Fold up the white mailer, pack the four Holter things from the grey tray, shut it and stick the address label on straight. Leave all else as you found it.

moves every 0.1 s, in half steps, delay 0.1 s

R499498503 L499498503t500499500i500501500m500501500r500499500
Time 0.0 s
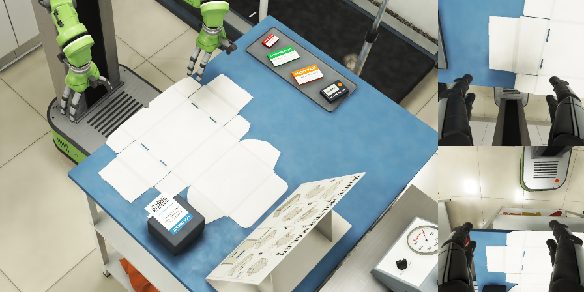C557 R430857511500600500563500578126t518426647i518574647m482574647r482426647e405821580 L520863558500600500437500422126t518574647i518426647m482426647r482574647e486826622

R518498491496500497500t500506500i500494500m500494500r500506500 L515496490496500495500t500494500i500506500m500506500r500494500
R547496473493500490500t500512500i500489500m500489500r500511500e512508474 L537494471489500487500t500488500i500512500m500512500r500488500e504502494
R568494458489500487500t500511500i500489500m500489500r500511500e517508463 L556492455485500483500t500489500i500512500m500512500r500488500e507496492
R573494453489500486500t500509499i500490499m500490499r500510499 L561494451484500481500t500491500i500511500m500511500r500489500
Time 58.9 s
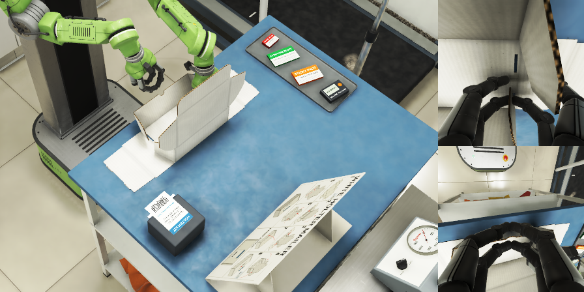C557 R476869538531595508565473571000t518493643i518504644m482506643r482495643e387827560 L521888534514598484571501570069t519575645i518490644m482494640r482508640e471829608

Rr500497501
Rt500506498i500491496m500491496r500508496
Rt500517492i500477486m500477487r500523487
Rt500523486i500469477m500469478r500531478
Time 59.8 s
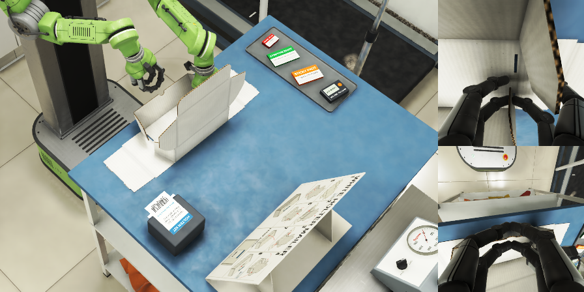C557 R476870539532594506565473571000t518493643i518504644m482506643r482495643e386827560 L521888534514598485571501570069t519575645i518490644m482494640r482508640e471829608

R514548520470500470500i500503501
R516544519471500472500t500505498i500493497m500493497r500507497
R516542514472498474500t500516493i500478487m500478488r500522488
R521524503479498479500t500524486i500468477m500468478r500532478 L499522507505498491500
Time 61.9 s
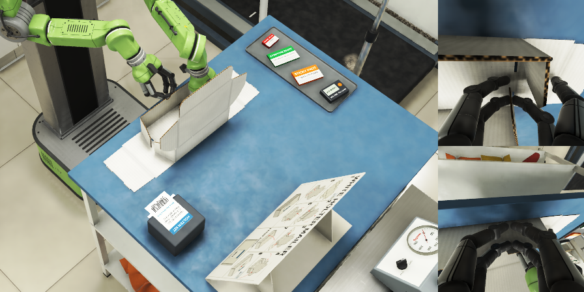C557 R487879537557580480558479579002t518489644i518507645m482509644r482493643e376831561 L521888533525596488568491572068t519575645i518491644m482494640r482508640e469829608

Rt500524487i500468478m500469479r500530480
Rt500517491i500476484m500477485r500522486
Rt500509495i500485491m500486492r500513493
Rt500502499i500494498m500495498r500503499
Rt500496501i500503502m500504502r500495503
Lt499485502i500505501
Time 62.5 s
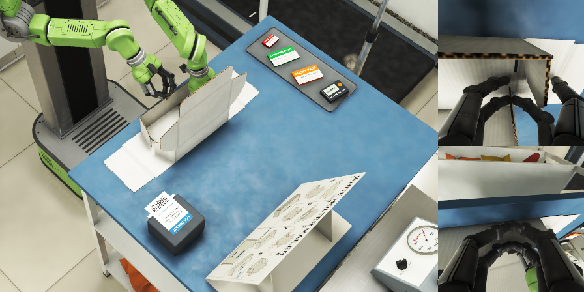C557 R487879537557580480558479579000t518493644i518504644m482507643r482495642e376831561 L521888533525596488568491572068t519575645i518491644m482494640r482508640e469829608

Lt499479505i500507501
Rt500508496i500488493m500488494r500509495 Lt499471505
Rt500519491i500475484m500474485r500523486 Lt500470501i500507500
Rt500523487i500469478m500469479r500529480 Lt500468498i500502502
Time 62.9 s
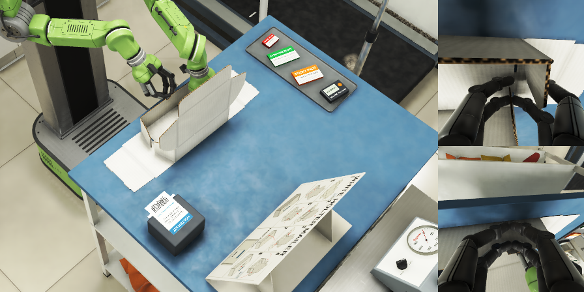C557 R487879537556580480558479579000t518492643i518504644m482507643r482495643e376831561 L521888534525596489568491572035t518550650i518499643m482494640r482508640e469830608

Rt500516491i500477485m500477486r500522487 Lt500469495i500497503
Rt500508495i500486492m500487493r500512493 Lt501470492i500489505
Rt500501499i500496498m500497499r500503499 Lt501471489i500488504
Rt500496502i500503502m500504502r500495503 Lt501473486
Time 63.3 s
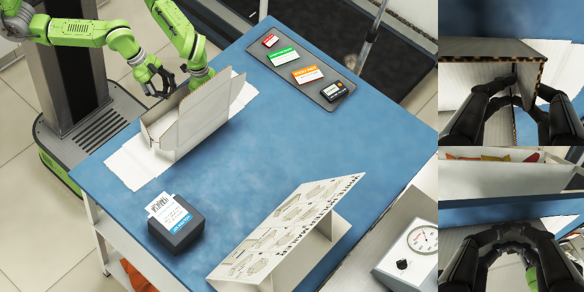C557 R487879537556580480558479579000t518493643i518504644m482506643r482495642e376831561 L522888534526596489568490572000t518517644i518501643m482494640r482508640e469830608

Rt500497501r500495502 Lt500478489i500487505
hold
Rt500508496i500488494m500489494r500511494 Li500495503
Rt500519491i500475484m500474485r500525486 Lt500485491i500497503m500512494
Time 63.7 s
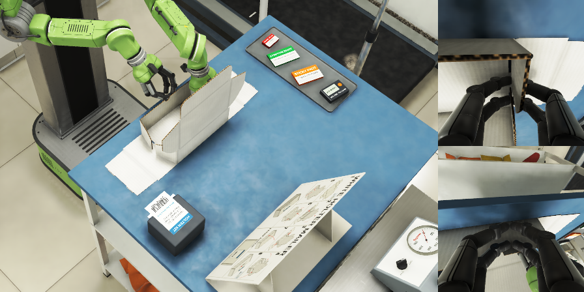C557 R487879537556580480558479579000t518490644i518506645m482509645r482491644e376831561 L522888534526596489569490572000t519509641i518495643m482494640r482508640e469830609

Rt500523487i500469478m500469479r500531480 Li500499503
Rt500515492i500478486m500478488r500521488 Li500502502r500487493
Rt500508496i500487492m500488494r500512494 Li500504501
Rt500500499i500497498m500498499r500502499 Li500505501
R494496501503500501500t500497501i500502501m500502501r500497502
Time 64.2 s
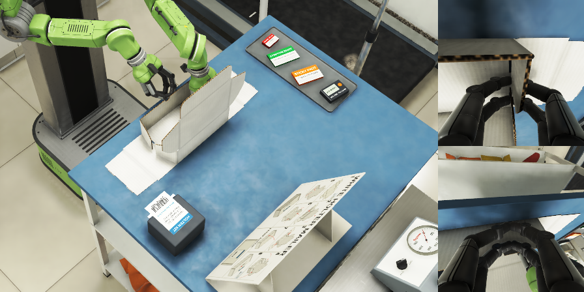C557 R487879537556580480558479579000t518494643i518505644m482506643r482495642e376831561 L522888534526596489569490572000t519509641i518495643m482494640r482508640e469830609

R470486501507500505500t500490502i500509502m500509502r500490503 L495520503495500503500
R449474496513500514500t500481502i500521503m500520503r500479503 L495524504491502504500
R451464473524502526500t500478502i500526503m500524503r500475503 L496528506488502503500
R466458448534502537500i500519501r500482501 L496530506491502504500
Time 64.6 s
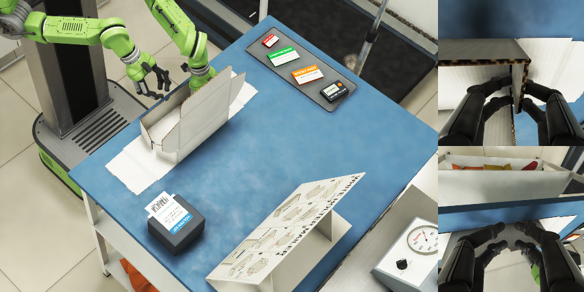C557 R480876537551585485559477577022t518479645i518517647m482519646r482482646e373830563 L522888534524596484570494572000t519509642i518496643m482494640r482508640e468830610

R478454433541500543500t500493500m500509500r500491500 L497530504493502503500i500497503
R480458423540498541500t500499500i500502499m500502500r500498500 L497530504
R484466403532498529500t500501500m500499500r500501500 Li500498503
R485480387524500517500t500502500i500499500 Li500501502
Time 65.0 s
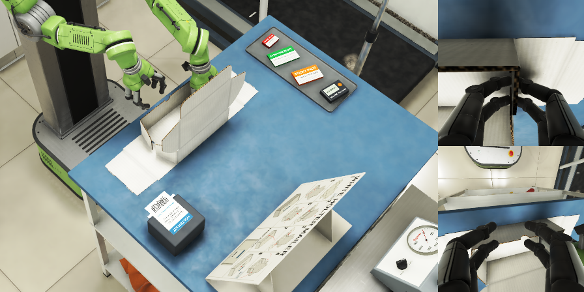C557 R474867524527596509566474571046t518469646i518531647m482531647r482469646e391827558 L522888534523595480570498571000t519508641i518495642m482494640r482508640e468831612

R489490376519500506500i500499500m500498500 Li500505502
R489496372516500501500r500501500 Li500507501
R483506373515500495500t500501501i500499500r500501500
R474514377515500490500i500499500m500499500
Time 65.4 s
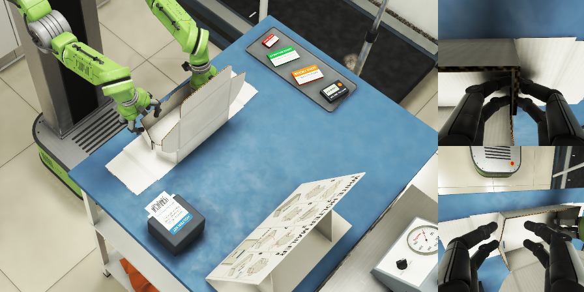C557 R472866500524594523566467567044t518470646i518530647m482530647r482470646e405821543 L522888534523595480570498571000t519509641i518496642m482494640r482508640e468831612

R457526385517500485500r500501500e506494417 Le497502504
R445534396518500482500t500501500i500498500m500499500r500502500
R430542416517500481500m500499500
R426542440514502482500i500499500r500501500
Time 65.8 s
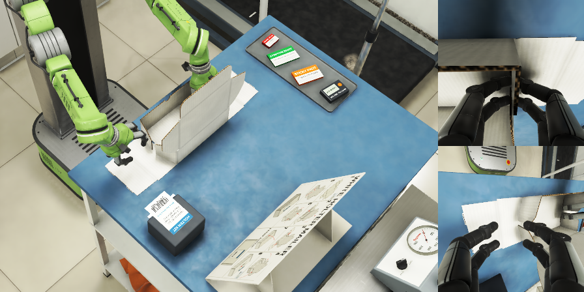C557 R463871477534587536561451562041t518471647i518529647m482529647r482471646e408819525 L522888534523595480570498571000t519509641i518496642m482494640r482508640e468831612

R446532466510502488500
R472516484
R494506496499500498500
hold
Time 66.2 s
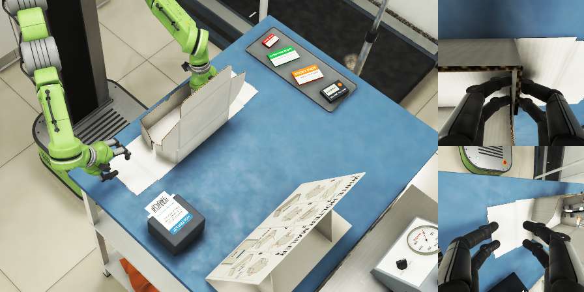C557 R454876471540582541558443558041t518472647i518528647m482528647r482472646e404818517 L522888534523595480570498571000t519509641i518496642m482494640r482508640e468831612

R503500501500500500500
R502500499
hold
hold
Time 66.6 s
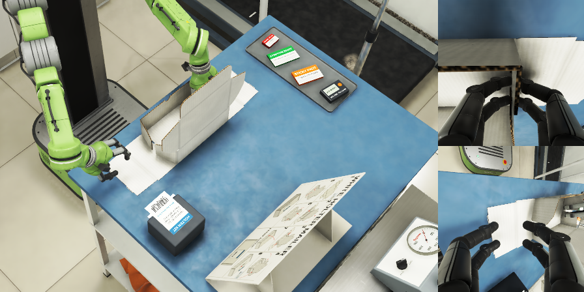C557 R454876471540582541557443558041t518472647i518528647m482528647r482472646e404818518 L522888534523595480570498571000t519509641i518496642m482494640r482508640e468831612

R506524490500498500500
R511548481500494500500
R515552486
R514540497498498501500
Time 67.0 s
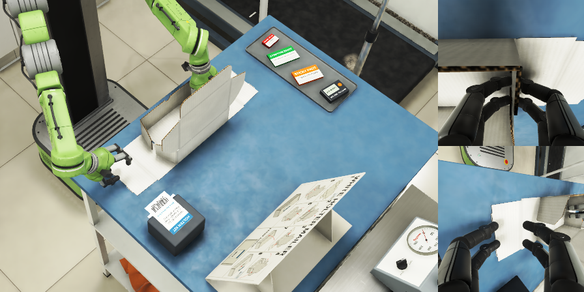C557 R455882469539581542556442559040t518472647i518528647m482528647r482472646e405818514 L522888534523595480570498571000t519509641i518496642m482494640r482508640e468831612

R512522507
R512508512498500501500
R514502515
R516502519
